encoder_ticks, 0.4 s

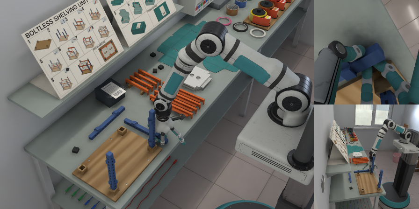R joints -14 58 101 0 20 -75, 545 118 26, 0 0 -100, 1 100 0, 19, tips 0 -17 147, 100 -33 139, 10 14 147, -10 15 147, -101 -33 139. Torso joints 874. Base. Camera -103 1121 1417, 40 -59 -70, -82 -57 1
1892,2710,3202,2043,2280,1193,19,0,-17,147,100,-33,139,10,14,147,-10,15,147,-101,-33,139,874,0,0,2048

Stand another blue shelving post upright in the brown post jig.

1895,2631,3228,2044,2333,1190,4,0,-11,144,95,-31,143,7,10,145,-8,9,144,-96,-31,142,874,0,0,2048
